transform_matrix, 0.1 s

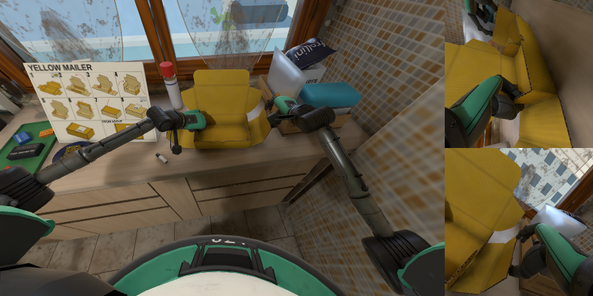R 557 -156 106, 39 15 -91, 91 12 41, 62, tips 15 8 124, 24 85 125, 6 85 125, -10 40 66, -22 39 59. L 546 138 31, 51 14 -85, -37 93 -7, 0, tips 14 -42 123, 22 -52 124, 4 -56 124, -10 -43 56, -22 -41 51. Base. Head 3 50. Camera 92 4 494, 61 4 -79, 6 -100 0
right matrix: -0.175 0.905 0.387 0.557 0.980 0.125 0.152 -0.156 0.090 0.406 -0.910 0.106; gripper: 0.062; thumb: 0.015 0.008 0.124; index: 0.024 0.085 0.125; middle: 0.006 0.085 0.125; ring: -0.010 0.040 0.066; little: -0.022 0.039 0.059
left matrix: -0.776 -0.371 0.511 0.546 -0.349 0.926 0.142 0.138 -0.526 -0.068 -0.848 0.031; gripper: 0.000; thumb: 0.014 -0.042 0.123; index: 0.022 -0.052 0.124; middle: 0.004 -0.056 0.124; ring: -0.010 -0.043 0.056; little: -0.022 -0.041 0.051
base: 0.000 0.000 0.000
head: 0.059 0.876

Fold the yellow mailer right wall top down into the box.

right matrix: -0.175 0.905 0.387 0.558 0.981 0.124 0.151 -0.156 0.089 0.406 -0.910 0.072; gripper: 0.063; little: -0.021 0.039 0.059
left matrix: -0.779 -0.374 0.503 0.546 -0.351 0.925 0.145 0.139 -0.520 -0.064 -0.852 0.026; thumb: 0.020 -0.076 0.103; index: 0.019 -0.032 0.114; middle: 0.005 -0.037 0.113; ring: -0.010 -0.042 0.056; little: -0.021 -0.041 0.051
